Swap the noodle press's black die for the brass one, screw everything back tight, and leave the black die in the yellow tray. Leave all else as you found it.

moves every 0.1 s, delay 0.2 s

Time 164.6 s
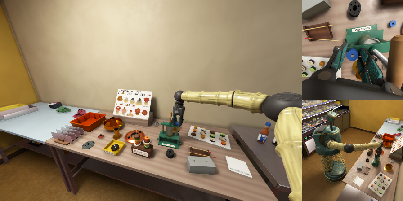C519 R553612432500600500413500550038e624538336

R499500500499448500500
R500500499499448500500e504511502
R499499499500459500481
R500500500500479500500
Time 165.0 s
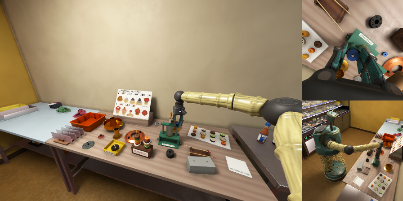C519 R553612432500600500402500483039e625541336

R499499500
hold
R499499500500511500500
R499499500500531500500e498496499
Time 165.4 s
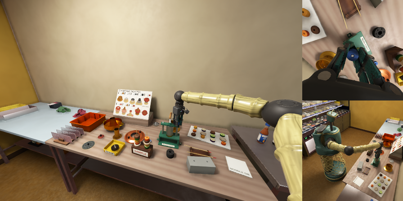C519 R553612432500600500411500455027e626543337

R499499500501546500500
R499499500501552500500e497491498
R499499500501552500500
R500499500501552500500e496489498
